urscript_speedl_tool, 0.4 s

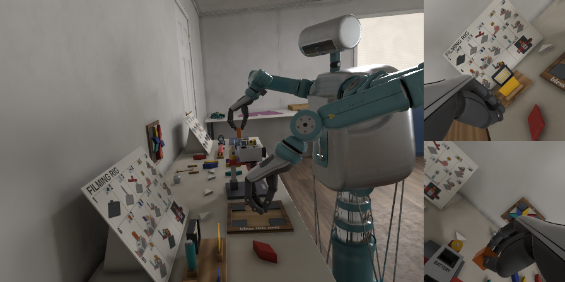R 101 181 1179, -3 100 0, -99 -3 12, 11, tips 15 34 124, 22 60 125, 5 59 125. L 101 299 630, 0 100 -1, 100 0 -8, 0, tips 14 -44 124, 24 -51 125, 6 -53 125. Base. Camera 454, -2 19 98, 100 8 0

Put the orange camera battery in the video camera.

speedl(in_tool([0.109, -0.041, 0.058, 0.00, 0.00, -0.18]), a=5) # right
rq_move(255) # right
set_thumb([0.000, 0.000, 0.000]) # right
set_index([0.000, 0.000, 0.000]) # right
set_middle([0.000, 0.000, 0.000]) # right
speedl(in_tool([0.000, 0.000, 0.000, 0.00, 0.00, 0.00]), a=5) # left
rq_move(255) # left
set_thumb([0.000, 0.000, 0.000]) # left
set_index([0.000, 0.000, 0.000]) # left
set_middle([0.000, 0.000, 0.000]) # left
set_base([0.000, 0.000, 0.000])
